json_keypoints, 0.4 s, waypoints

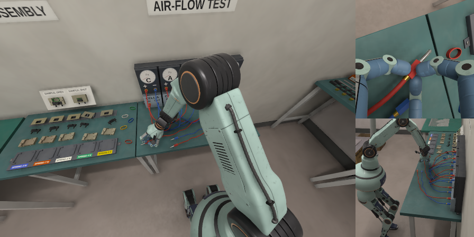R 377 327 34, -15 60 -79, 75 59 31, 10, tips 0 -14 133, 9 5 132, -12 8 133. Base. Head -10 54. Camera 46 198 692, 58 -10 -81, -17 -98 0
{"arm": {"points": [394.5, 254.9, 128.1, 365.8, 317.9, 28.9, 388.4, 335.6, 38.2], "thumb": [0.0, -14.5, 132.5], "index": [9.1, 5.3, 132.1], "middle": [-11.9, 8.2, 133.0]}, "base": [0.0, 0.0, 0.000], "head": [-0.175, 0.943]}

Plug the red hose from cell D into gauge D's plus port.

{"arm": {"points": [382.4, 193.0, 182.4, 366.9, 261.8, 84.7, 383.9, 270.8, 90.4], "thumb": [0.0, -9.0, 129.0], "index": [6.6, 2.9, 130.6], "middle": [-4.9, 1.2, 127.0]}, "base": [-0.1, 0.0, 0.000], "head": [-0.177, 0.940]}
